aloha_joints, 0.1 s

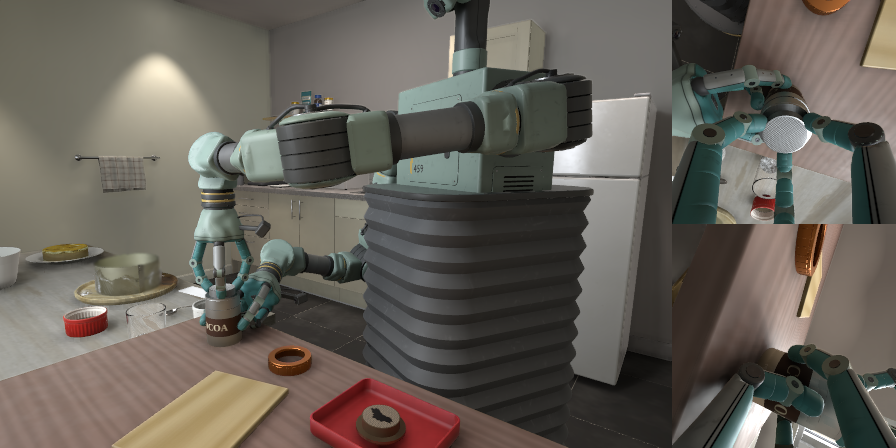R joints 2 16 -9 107 -129 66 127, 473 -74 25, 50 79 -34, 45 9 89, 57, tips 0 27 102, 9 8 148, -61 35 147. L joints 81 -2 -89 74 -133 107 122, 503 -87 106, 0 0 -100, 16 99 0, 42, tips 0 30 146, 24 -14 146, -25 -14 146. Torso joints 405. Base. Camera 578 672 341, -37 -92 -16, -93 37 0
[1.419, -0.029, -1.556, 1.289, -2.322, 1.873, 2.129, 0.29, 0.000, 0.030, 0.146, 0.024, -0.014, 0.146, -0.025, -0.014, 0.146, 0.031, 0.283, -0.151, 1.872, -2.251, 1.152, 2.224, 0.40, 0.000, 0.027, 0.102, 0.009, 0.008, 0.148, -0.061, 0.035, 0.147, 0.405, 0.000, 0.000, 0.000]

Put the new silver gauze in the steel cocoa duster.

[1.418, -0.029, -1.557, 1.287, -2.322, 1.872, 2.129, 0.19, 0.000, 0.021, 0.143, 0.015, -0.008, 0.142, -0.014, -0.007, 0.142, 0.033, 0.284, -0.152, 1.872, -2.256, 1.156, 2.230, 0.30, 0.000, 0.026, 0.105, 0.001, 0.009, 0.145, -0.050, 0.029, 0.149, 0.405, 0.000, 0.000, 0.000]
